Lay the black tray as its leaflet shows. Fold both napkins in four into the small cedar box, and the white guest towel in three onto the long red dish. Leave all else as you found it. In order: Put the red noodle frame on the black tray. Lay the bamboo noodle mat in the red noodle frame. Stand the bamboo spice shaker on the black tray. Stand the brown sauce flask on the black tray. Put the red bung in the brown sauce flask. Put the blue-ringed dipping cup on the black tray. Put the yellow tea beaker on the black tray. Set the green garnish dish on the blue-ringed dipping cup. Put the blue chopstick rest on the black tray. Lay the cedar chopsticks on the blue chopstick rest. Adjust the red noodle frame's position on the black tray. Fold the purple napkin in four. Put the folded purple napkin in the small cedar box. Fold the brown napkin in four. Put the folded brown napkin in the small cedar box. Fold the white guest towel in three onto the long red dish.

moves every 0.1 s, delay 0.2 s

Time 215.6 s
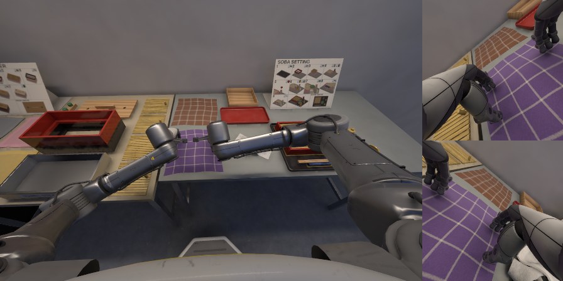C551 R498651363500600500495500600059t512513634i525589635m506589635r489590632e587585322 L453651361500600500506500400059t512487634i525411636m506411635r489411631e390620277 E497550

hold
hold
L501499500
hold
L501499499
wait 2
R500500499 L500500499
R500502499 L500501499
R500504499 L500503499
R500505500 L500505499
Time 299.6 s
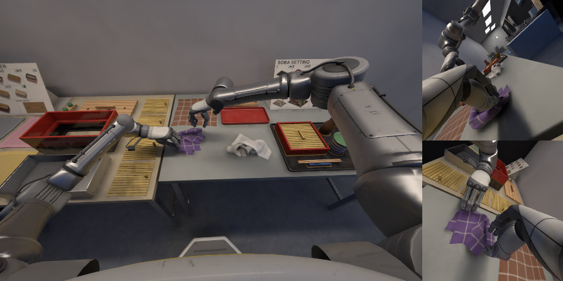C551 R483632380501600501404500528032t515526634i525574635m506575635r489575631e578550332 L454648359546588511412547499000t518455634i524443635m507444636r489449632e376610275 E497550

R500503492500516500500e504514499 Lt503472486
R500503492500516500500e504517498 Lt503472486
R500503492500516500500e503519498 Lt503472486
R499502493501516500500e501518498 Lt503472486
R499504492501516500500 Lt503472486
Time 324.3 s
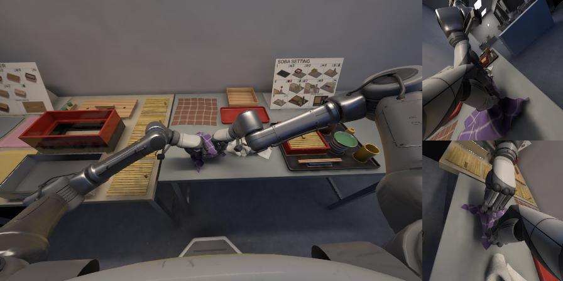C551 R510643346512599500411511545000t519552634i528557637m506549632r489551631e605551321 L486646343530595510405531497000t518455634i524442636m507443637r489449632e383613280 E497550

R496495512501500502500t504531485 L498500513t503472486
R495495516501500503500t504531485 L497501518t503472486
R495495520502500503500t504531485 L497501521t503472486
R495497522502500503500t504531485 L497501523t503472486
R496498523502500503500t504531485 L497501524t503472486
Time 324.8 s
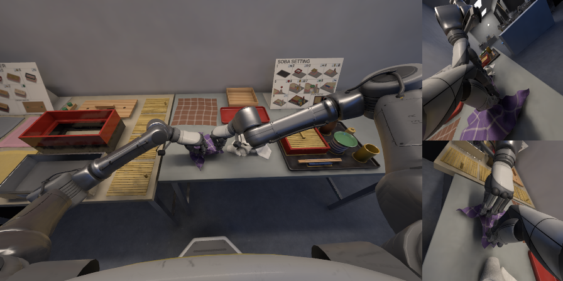C551 R508641351509600501411508545000t519551634i528557636m506549632r489551631e604550322 L485647349530595509405531498000t518455634i524442636m507443637r489449632e385612284 E497550

R496499523t504531485 L497501524t503472486
R496499522501500502500t504531485 L496500522t503472486
R497499519502500503500t504531485 L497501519t503472486
R498499514t504531485e493501504 L498500514t503472486
R498500509501500501500t504531484e491498505 L499500510t503472486
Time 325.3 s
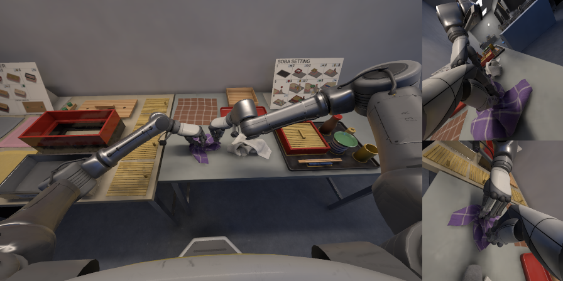C551 R505641364505600503411503545000t519551634i528557636m506549632r489551631e599549324 L483648362530595509405531498000t518455634i524442636m507443637r489449632e390609291 E497550

R499499504t504531484 Lt503472486
Rt504531485 Lt503472486
R500499499t504531485 L499499499501499501500t503472486
Rt504531485 Lt503472486
Rt504531484 L500499499t503472486
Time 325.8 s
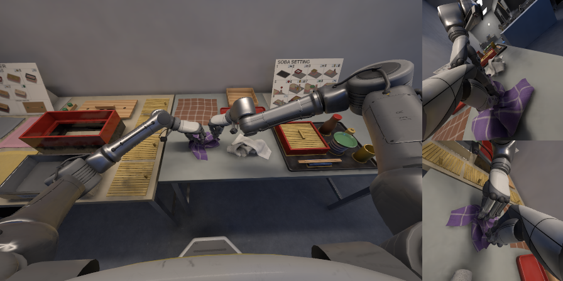C551 R504642369503600504411500545000t519551634i528557636m506549632r489551631e597549325 L483649367530595509405531497000t518455634i524442636m507443637r489449632e393608293 E497550

Rt504531484 Lt503472486
Rt504531485 Lt503472486
Rt504531485 Lt503472486
R500499498t504531485 Lt503472486
Rt504531485 Lt503472486
Rt504531485 Lt503472486
Rt504531484 Lt503472486
Rt504531484 Lt503472486
Rt504531485 Lt503472486
Rt504531485 Lt503476488i497515493m499510494r500498500
Rt504531485 Lt500492496i499502498m499498498r500491500
Rt504531485 Lt497512500i501487500m499486499r500480501
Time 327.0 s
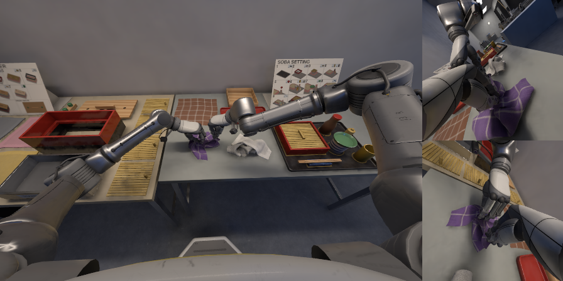C551 R504642369503600505411500545000t519551634i528557636m506549632r489551631e597550325 L483649367529595510405530497000t518455634i524442636m507443637r489449632e392608293 E497550

Rt504531484 Lt497520501i501483500m499486499r500477501
Rt504531484 Lt496522501i501483500m500485500r500486499
Rt504531485 Lt498511501i500493500m500492500r500494499
Rt504531485 Lt500503500m500496500
Rt504531485
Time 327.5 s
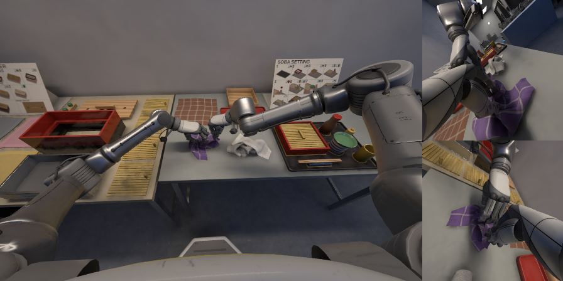C551 R504642369503600505411500545000t519551634i528557636m506549632r489551631e597550325 L482649367529595510405530497029t515472634i525426635m506428635r489425632e392608293 E497550

Rt504531484 Lt500499500
Rt504531484
Rt504531485
Rt504531485
Rt504531485
Rt504531484
Rt504531484
Rt504531485 L500497499
Rt504531485 L497492498499501501500
Rt504531485 L494485497499500504500
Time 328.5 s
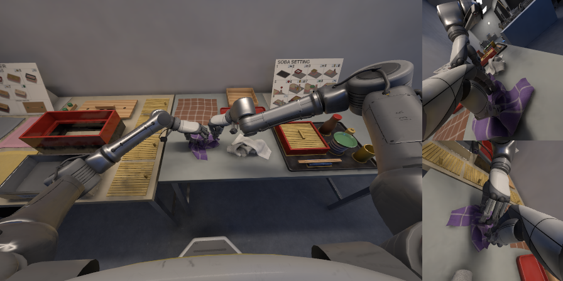C551 R504642369503600505411500545000t519551634i528556636m506549632r489551631e597550325 L482649367529595510405530497034t514474634i525424635m506424635r489424631e392608293 E497550

R500498499t504531484 L492477495499499506500
R501498499t504531484 L491474494498498507500
R502498499t504531485 L493481494497493506500
R502498500t504531485 L497492493497487504500
R501497500t504531485 L500497493497485503500
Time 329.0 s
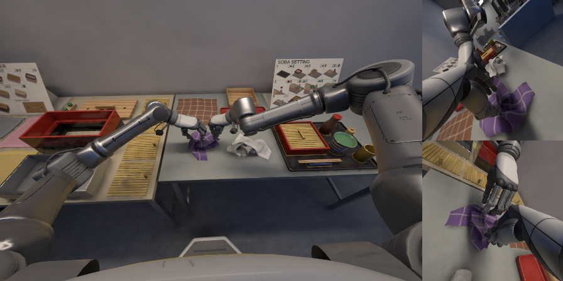C551 R504641369503600505411500545000t519551634i528556636m506549632r489551631e598549325 L478639365520598508402521494034t514474634i525424635m506424635r489424631e388602295 E497550

R501497500t504531485 L501499492497485503500
R501498500t504531485 L501500492497485503500
R502498500t504531484 L502500493498485502500
R502498500t504531484 L502500493498485502500
R501498500t504531485 L501500493497485503500
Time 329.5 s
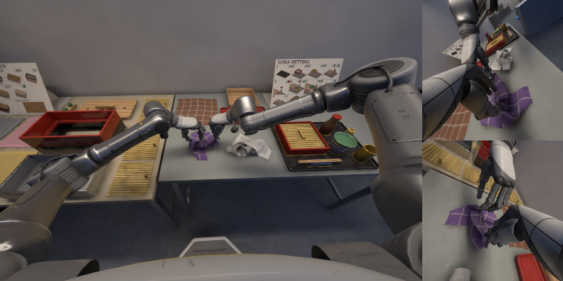C551 R505641370503600505411500545000t519551634i528557636m506549632r489551631e598548325 L478638362512599507407514465034t514474634i525424635m506424635r489424631e386604291 E497550

R501498500t504531485 L501500493497485503500
R501498499t504531485 L502500493498485503500
R502498499t504531485 L501500493498485503500
R502498500t504531485 L501500493497485503500
R501498500t504531485 L502500493497485503500
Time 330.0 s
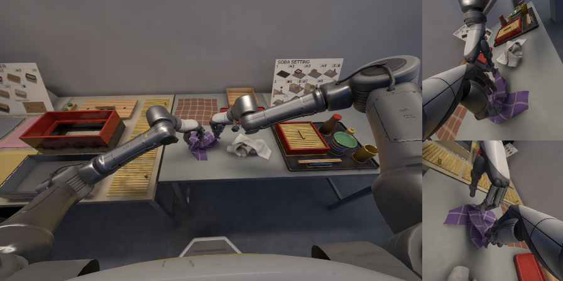C551 R506640370503600505411500545000t519551634i528557636m506549632r489551631e598547325 L478639358506600504421507439034t514474634i525424635m506424635r489424631e388610288 E497550

R501498500t504531484 L502501494498485503500
R502498500t504531484 L502502495498485503500
Rt504531485 L504503495499485502500
R501498500t504531485 L506505496500484502500
R501497500t504531485 L507507496500484502500
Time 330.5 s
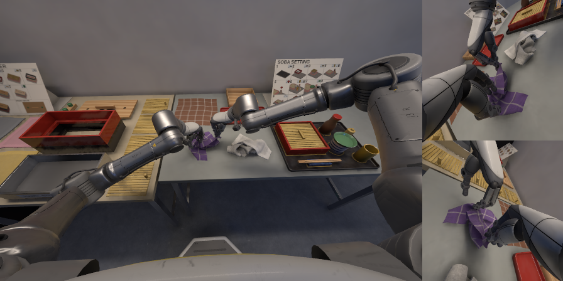C551 R507639371503600505411500545000t519551634i528556636m506548632r489551631e598546325 L479640356501600500442501419034t514474634i525424635m506424635r489424631e394616287 E497550

R502497500t504531485 L508507497500485501500
Rt504531485 L508507497501485501500
R501499500t504531485 L507507497501485501500
R501498500t504531485 L507507497500485501500
R501498500t504531485 L507507497500484502500
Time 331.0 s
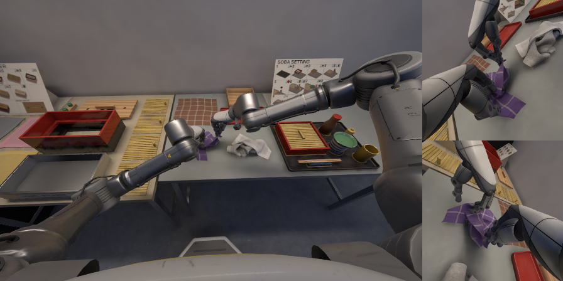C551 R507639372503600505411500545000t519551634i528557636m506548632r489551631e598545324 L482644354499600500469500405034t514474634i525424635m506424635r489424631e404624285 E497550

R502498500t504531485 L507507497501484502500
Rt504531485 L507506497501486501500
R501499499t504531485 L505506497500488501500
R500499499t504531485 L504504498500491501500
R500498499t504531485 L503502499500494501500
